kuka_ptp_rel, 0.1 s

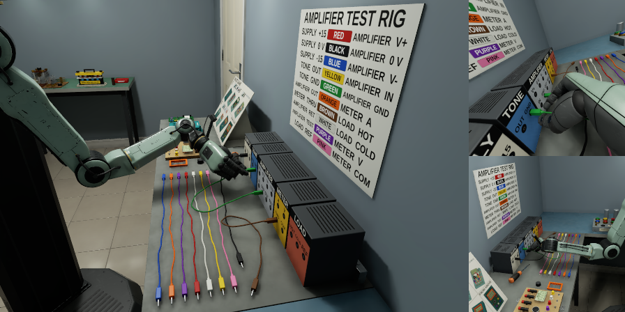R joints -64 18 90 -58 -81 132, 533 467 81, 66 49 -57, 60 -80 0, 6, tips 19 38 149, 21 74 150, 8 52 88, -13 49 77. Torso joints 571. Base. Camera 944 -334 576, -44 78 -44, 87 49 1

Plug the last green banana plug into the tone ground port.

PTP_REL {A1 0.29, A2 -0.67, A3 2.66, A4 1.56, A5 -0.11, A6 -3.48}
GRIP(8.7)
SET_thumb({thumb_x -0.2, thumb_y 3.0, thumb_z 0.1})
SET_index({index_x 0.4, index_y -2.4, index_z 0.2})
